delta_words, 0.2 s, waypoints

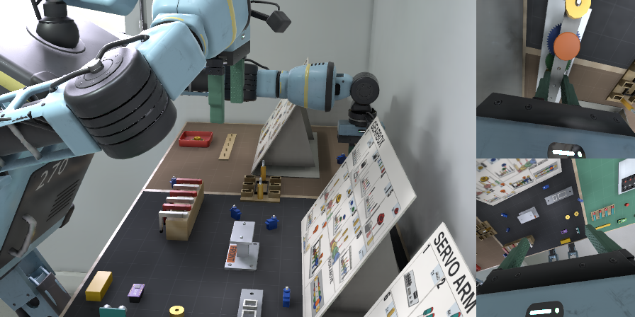R -16 229 857, 0 100 0, -24 0 -97, 110. L 306 523 1339, -1 100 0, -99 -1 11, 21. Base. Camera 600, 0 35 94, 100 0 0

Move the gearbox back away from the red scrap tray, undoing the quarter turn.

R left 1 L left 1 down 1 near 1 open 15
